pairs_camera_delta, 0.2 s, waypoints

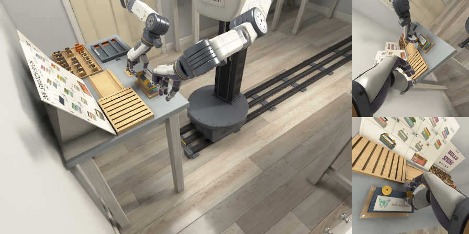R -158 -196 1027, 6 69 72, -97 20 -11, 18, tips 16 31 124, 24 62 125, 7 66 125, -10 43 56, -22 41 51. L -32 -73 749, -25 72 64, 54 66 -53, 13, tips 15 -33 125, 24 -60 125, 7 -61 126, -10 -40 66, -21 -39 60. Base. Camera 1467, -6 -69 -72

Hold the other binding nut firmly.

R: position x=+0 y=-1 z=-1 rotation rx=+0.0 ry=-0.3 rz=-0.4 grip=+16 thumb thumb_x=-1 thumb_y=-10 thumb_z=+0 index index_x=+0 index_y=+11 index_z=+0 middle middle_x=+0 middle_y=+10 middle_z=+0 ring ring_x=+0 ring_y=+0 ring_z=+3 little little_x=+0 little_y=+0 little_z=+3 | L: position x=+0 y=+0 z=+0 grip=+1 thumb thumb_x=+0 thumb_y=+0 thumb_z=+0 ring ring_x=+0 ring_y=+0 ring_z=+0 little little_x=+0 little_y=+0 little_z=+0 | base forward=+0 left=+0 turn_left=+0.0
